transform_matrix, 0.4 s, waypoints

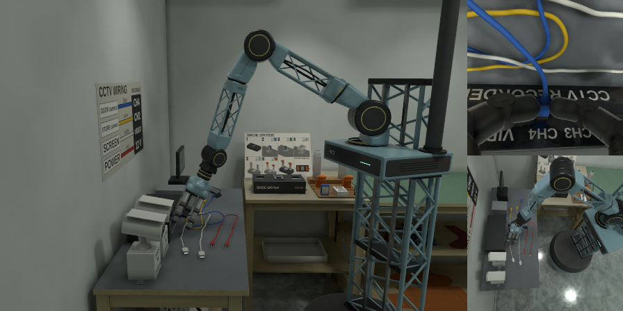R 743 -239 53, 46 -3 -89, 25 96 9, 8, tips 0 -17 158, 30 95 176, 0 14 160, -30 94 176. Camera 1002 1164 611, -31 -93 -21, -95 32 1
matrix: -0.854 0.250 0.455 0.743 0.264 0.964 -0.035 -0.239 -0.448 0.091 -0.890 0.053; gripper: 0.008; thumb: 0.000 -0.017 0.158; index: 0.030 0.095 0.176; middle: 0.000 0.014 0.160; ring: -0.030 0.094 0.176

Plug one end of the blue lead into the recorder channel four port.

matrix: -0.858 0.239 0.455 0.751 0.253 0.967 -0.029 -0.242 -0.447 0.090 -0.890 0.054; gripper: 0.000; thumb: 0.000 -0.001 0.148; middle: 0.000 -0.009 0.147
